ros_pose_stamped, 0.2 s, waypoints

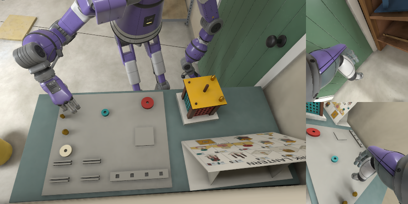R 264 -438 941, 3 1 -100, 98 21 3, 29, tips 15 25 124, 24 69 125, 7 69 126, -10 40 66. L 168 302 471, -5 -6 -100, -64 -77 8, 40, tips 15 -19 124, 21 -74 125, 4 -74 125, -12 -75 122. Base. Camera 682 -299 1572, -41 22 -89, 43 90 2
right_pose: {position: {x: 0.2637, y: -0.4376, z: 0.9407}, orientation: {x: 0.629, y: 0.777, z: 0.012, w: 0.007}}
right_gripper: {position: 0.0292}
right_thumb: {thumb_x: 0.0147, thumb_y: 0.0248, thumb_z: 0.1243}
right_index: {index_x: 0.0239, index_y: 0.0690, index_z: 0.1253}
right_middle: {middle_x: 0.0066, middle_y: 0.0690, middle_z: 0.1256}
right_ring: {ring_x: -0.0099, ring_y: 0.0403, ring_z: 0.0657}
left_pose: {position: {x: 0.1681, y: 0.3022, z: 0.4714}, orientation: {x: 0.940, y: -0.339, z: -0.015, w: 0.039}}
left_gripper: {position: 0.0399}
left_thumb: {thumb_x: 0.0152, thumb_y: -0.0192, thumb_z: 0.1241}
left_index: {index_x: 0.0209, index_y: -0.0738, index_z: 0.1252}
left_middle: {middle_x: 0.0041, middle_y: -0.0744, middle_z: 0.1252}
left_ring: {ring_x: -0.0124, ring_y: -0.0751, ring_z: 0.1217}
base: {forward: 0.0000, left: 0.0000, turn_left: 0.000}

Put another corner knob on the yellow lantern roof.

right_pose: {position: {x: 0.2235, y: -0.4690, z: 0.9167}, orientation: {x: 0.646, y: 0.763, z: 0.003, w: 0.003}}
right_gripper: {position: 0.0297}
right_thumb: {thumb_x: 0.0148, thumb_y: 0.0243, thumb_z: 0.1243}
right_ring: {ring_x: -0.0099, ring_y: 0.0399, ring_z: 0.0655}
left_pose: {position: {x: 0.1681, y: 0.3022, z: 0.4714}, orientation: {x: 0.940, y: -0.339, z: -0.015, w: 0.038}}
left_gripper: {position: 0.0402}
left_thumb: {thumb_x: 0.0154, thumb_y: -0.0189, thumb_z: 0.1242}
left_middle: {middle_x: 0.0041, middle_y: -0.0747, middle_z: 0.1254}
left_ring: {ring_x: -0.0124, ring_y: -0.0750, ring_z: 0.1217}
base: {forward: 0.0000, left: 0.0001, turn_left: 0.000}
